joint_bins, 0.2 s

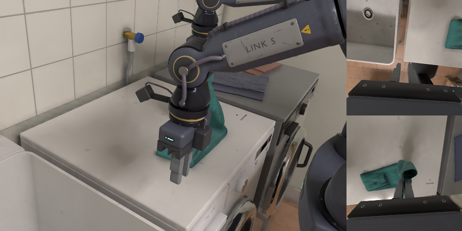R joints -29 49 3 61 -26 83 -143, 541 -3 178, 3 -11 -99, 0 -99 11, 4. L joints 16 10 -2 105 -22 60 -8, 386 368 127, 0 0 -100, 0 -100 0, 19. Torso joints 499. Base. Camera 174 824 525, 41 -78 -48, -86 -51 10

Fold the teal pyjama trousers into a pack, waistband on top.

128 128 128 128 128 128 128 5 128 128 128 128 128 128 128 44 128 128 128 128
